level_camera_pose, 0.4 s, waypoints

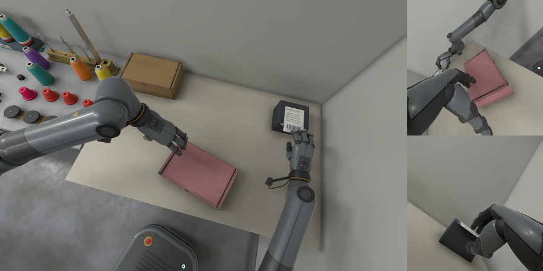R 362 618 248, 20 61 77, 16 -79 59, 29, tips 17 24 124, 26 70 125, 6 70 125, -15 70 121. L -101 555 201, -6 100 8, -94 -8 32, 96, tips 17 13 121, 29 -106 123, 6 -107 125, -18 -107 121. Base. Camera 695, 5 92 39, 100 -5 0
R591655312520561577516421559029t500500500i500500500m500500500r500500500 L475639300494600508406492532096t500500500i500500500m500500500r500500500 B500500500

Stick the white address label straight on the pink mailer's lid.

R593655321520562576515421560030r500501500 L475639300494599508406492532096
